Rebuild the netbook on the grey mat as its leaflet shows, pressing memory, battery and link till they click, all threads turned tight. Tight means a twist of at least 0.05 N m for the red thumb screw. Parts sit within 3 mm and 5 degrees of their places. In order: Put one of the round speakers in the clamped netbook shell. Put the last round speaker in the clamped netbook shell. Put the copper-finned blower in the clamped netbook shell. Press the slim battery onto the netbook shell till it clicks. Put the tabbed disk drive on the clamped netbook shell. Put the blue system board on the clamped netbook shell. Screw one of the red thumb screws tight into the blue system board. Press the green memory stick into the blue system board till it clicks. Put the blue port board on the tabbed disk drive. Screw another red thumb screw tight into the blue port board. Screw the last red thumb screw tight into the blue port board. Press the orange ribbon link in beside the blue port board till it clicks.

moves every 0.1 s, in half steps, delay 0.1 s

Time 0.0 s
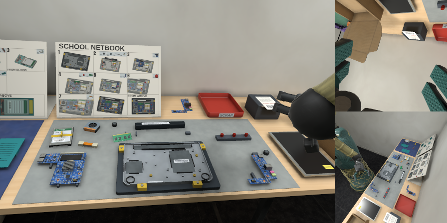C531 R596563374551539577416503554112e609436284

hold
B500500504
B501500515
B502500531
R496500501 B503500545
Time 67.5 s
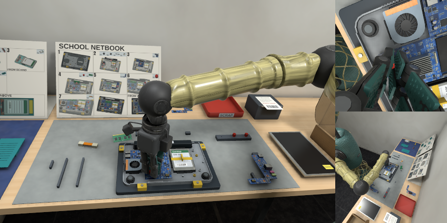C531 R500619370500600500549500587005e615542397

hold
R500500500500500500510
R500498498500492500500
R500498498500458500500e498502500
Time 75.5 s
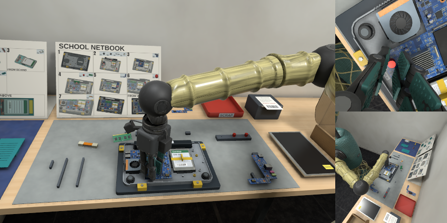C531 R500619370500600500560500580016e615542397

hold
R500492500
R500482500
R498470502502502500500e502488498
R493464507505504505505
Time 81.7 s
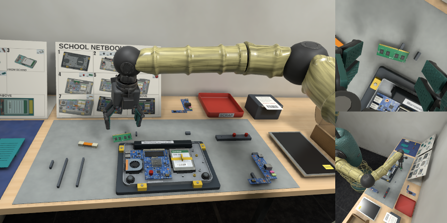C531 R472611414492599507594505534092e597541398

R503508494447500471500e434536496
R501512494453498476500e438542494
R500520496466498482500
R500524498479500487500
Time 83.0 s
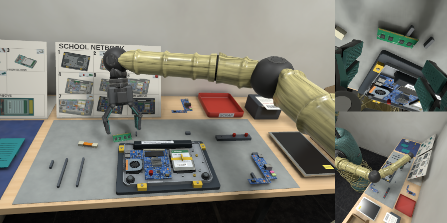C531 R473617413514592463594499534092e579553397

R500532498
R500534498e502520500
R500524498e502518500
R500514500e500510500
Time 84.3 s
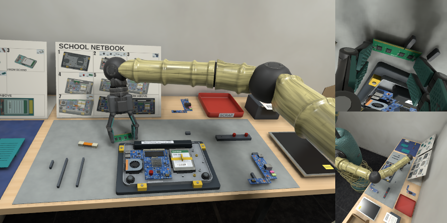C531 R473625413514592464594499534067e579557397

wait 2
R500488500
R500474500
R502452496e506480501
R509436491498502500500e516478502
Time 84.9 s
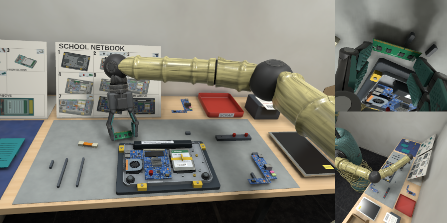C531 R473621413514592464594499534067e579555397

R531438476490508499500
R555452458480512498500
R580474441470516494500e587516511
R595492431465520492500e604532509
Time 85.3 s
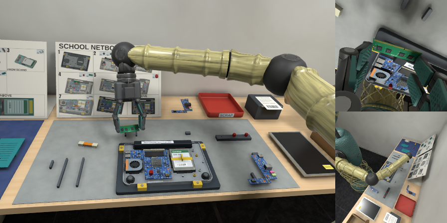C531 R481609406512589456596501528067e587551398

R593508433465520492500e602538505
R580516441469516492500e587538501
R553522460479510493500e555528499
R529526477489504495500e531524498
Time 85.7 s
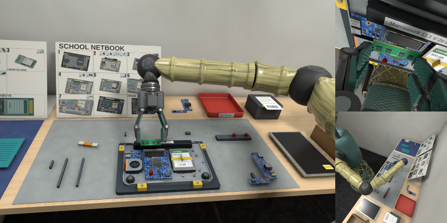C531 R499611392509576436599501515067e609557399

R513522490494502497500
R504514499
R500506500
hold
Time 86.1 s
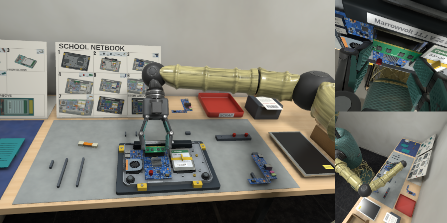C531 R502615390509574433599500513067e613561399

hold
hold
R498504500
R498508500
R498510498500498500500
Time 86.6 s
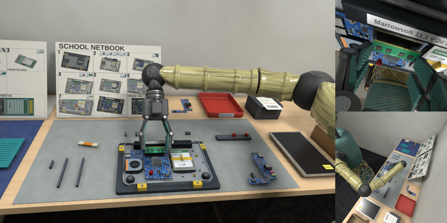C531 R502615390509574433599500513067e613561399

R498510498
R498508500
R500506500
R500504500
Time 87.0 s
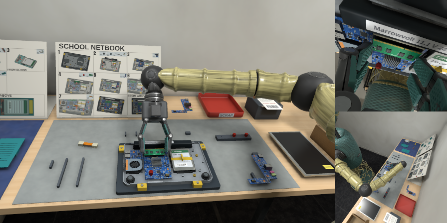C531 R501617390509574433599500514067e612562399

hold
hold
R500500500500500500510
R500500500500500500506
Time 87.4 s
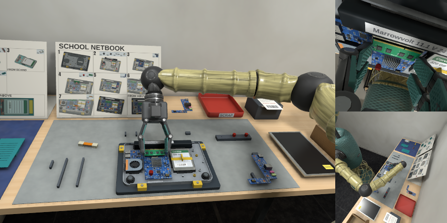C531 R502618390509574433599500514068e612562399

R500498498
hold
hold
hold
R500496500
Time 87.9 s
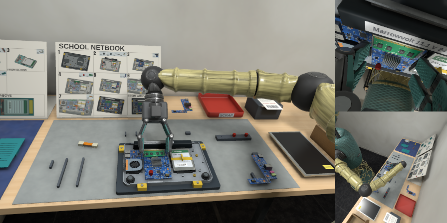C531 R502618390509574433599500514073e612562399

R500492500500500500460
R498490500502500500460
R498490500506500501460
R500490502516500502460e508484501
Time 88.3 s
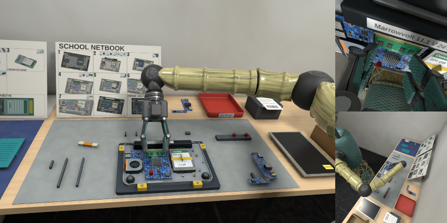C531 R501616390509574434599500514039e612561399

R499490506526502503477
R499492506537500507500
R499494506547500508500e523454497
R499498506553500509500
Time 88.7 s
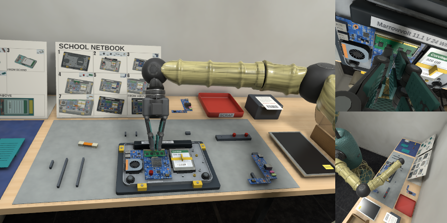C531 R501615392507588452599500514007e615555398

R499498510557500509500e521452495
R499498510557500509500e517456494
R497500508555502509500e513456494
R497502506555502509500e509456493
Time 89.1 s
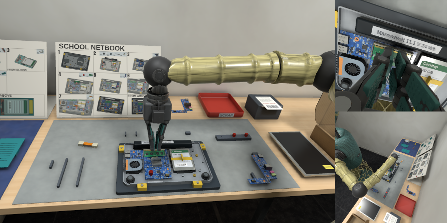C531 R501614394501600492599500513007e619545397

R499504506555500509500
R499506506549500508500e496476498
R499506506539500507500
R500508504528500503500
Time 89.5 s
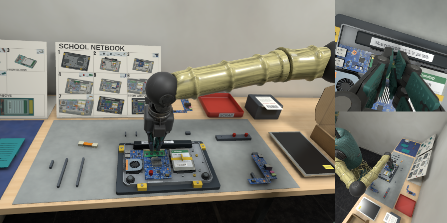C531 R501615395496595530599500513007e620537396

R498506502516500502500
R498508500508500501500
R500512500
R500516502
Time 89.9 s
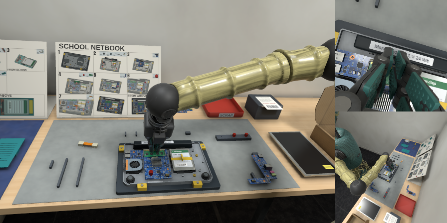C531 R501617396495591541599500513007e618536396

R500516502e500514502
R500520502e498514502
R500524504e496514501
R500524504e498512502
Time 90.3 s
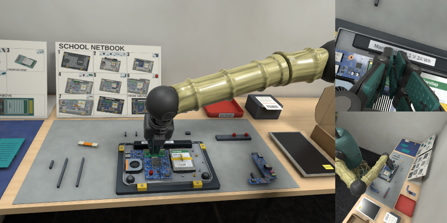C531 R501618396495591541599500513007e618537396

R500522504e496512501
R500514502e498508502
R500506500e498502500
R500500500
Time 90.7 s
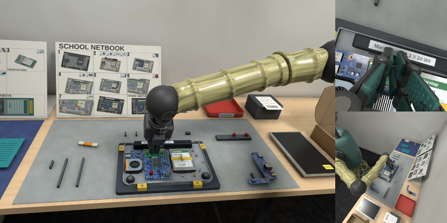C531 R501618396495591540599500513007e618537396

R500496500
R500494500
hold
hold
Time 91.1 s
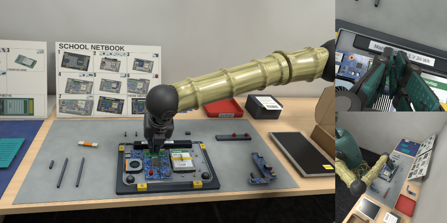C531 R501618396495591540599500513007e618537396

hold
R500494498
R500484498
R504470499e508486497
R510462499498496500503e523490497
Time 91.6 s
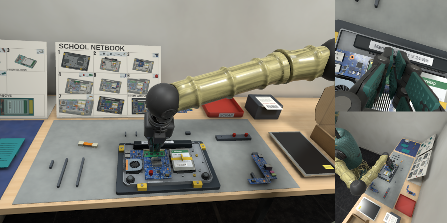C531 R501616396495591541599500513007e618535396

R529466497492484503500
R551480494487472504516
R581490494490460501500e622508473
R602496492495450495517e636512462
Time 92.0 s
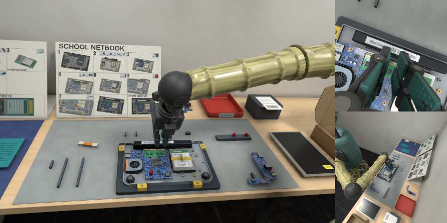C531 R507610395489593535597502524021e630534394

R610500489501446488500e632510456
R614500490506446483505e621502450
R616500490509448479500e609504447
R616498490511448477500e604506442
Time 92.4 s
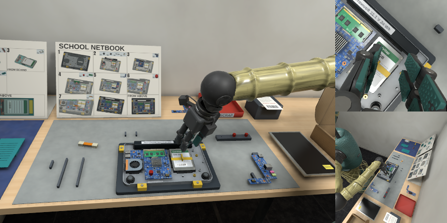C531 R530609393484594529581496559041e658536384

R616502490509448475500e602508438
R618502492509448473500e601512432
R616500492507448473500e596516427
R614498490505448472500e596520421
